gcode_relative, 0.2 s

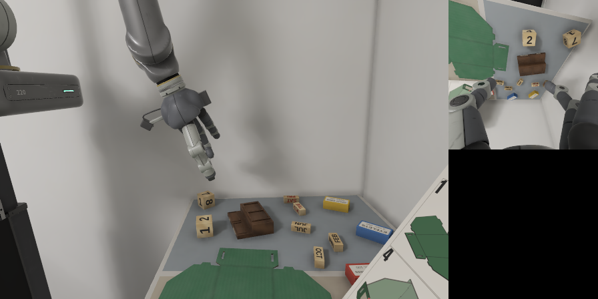R 476 116 226, 33 15 -93, -14 98 11, 100, tips 0 -68 176, 30 125 157, 0 55 178, -30 125 157. Base. Camera 582 -465 392, -11 96 -24, 99 10 -6

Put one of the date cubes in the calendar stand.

G91 G1 X-14.5 Y9.3 Z-38.2 A1.7 B-4.2 C1.7 S88.2
M100 (thumb) 0.0 5.1 0.5
M100 (middle) 0.0 -2.7 -0.1
